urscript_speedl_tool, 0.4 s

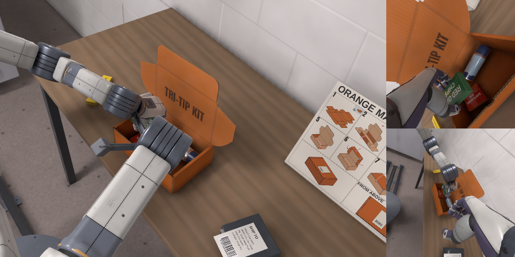R -37 669 508, 0 100 0, -8 0 100, 37, tips 15 21 124, 21 73 125, 4 73 125, -13 74 122, -28 76 109. L -76 860 815, -21 93 31, -82 0 -57, 53, tips 15 -12 124, 21 -80 125, 4 -80 126, -12 -76 122, -27 -76 109. Base. Camera 1798, 5 73 68, 100 -7 0

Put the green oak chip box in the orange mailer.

speedl(in_tool([0.000, 0.000, 0.000, 0.00, 0.00, 0.00]), a=5) # right
rq_move(155) # right
set_thumb([0.000, 0.000, 0.000]) # right
set_index([0.000, 0.000, 0.000]) # right
set_middle([0.000, 0.000, 0.000]) # right
set_ring([0.000, 0.000, 0.000]) # right
set_little([0.000, 0.000, 0.000]) # right
speedl(in_tool([0.056, 0.010, 0.133, 0.00, 0.00, 0.00]), a=5) # left
rq_move(154) # left
set_thumb([0.000, 0.000, 0.000]) # left
set_index([0.000, 0.000, 0.000]) # left
set_middle([0.000, 0.000, 0.000]) # left
set_ring([0.000, 0.000, 0.000]) # left
set_little([0.000, 0.000, 0.000]) # left
set_base([0.000, 0.000, 0.000])
